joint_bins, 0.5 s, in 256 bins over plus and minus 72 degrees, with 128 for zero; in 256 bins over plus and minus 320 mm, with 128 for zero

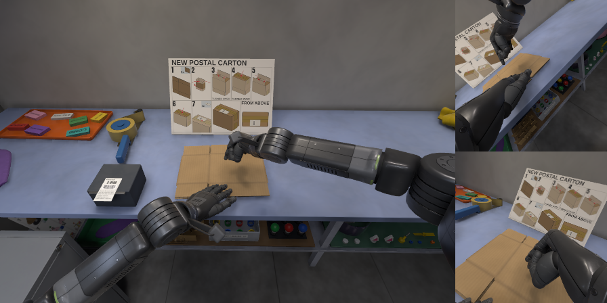R joints 84 29 -95 81 50 -31 75, 633 -19 879, 11 47 -88, 98 12 18, 0, tips 21 44 80, 17 47 124, 6 43 74, -10 40 66, -22 39 60. L joints 32 25 -47 118 22 -73 38, 440 19 815, 6 -20 -98, -91 39 -14, 28, tips 55 -104 74, 26 -141 100, 5 -153 102, -18 -145 98, -39 -121 88. Torso joints 262. Base. Head -2 37. Camera 113 -3 1360, 75 -2 -66, -3 -100 0

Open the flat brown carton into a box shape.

128 125 127 121 143 126 129 0 128 128 128 128 128 128 128 128 128 128 128 128 128 128 128 128 128 128 128 128 128 128 77 128 128 128 128 128 128 128 128 128 128 128 128 128 128 128 128 128 128 128 128 128
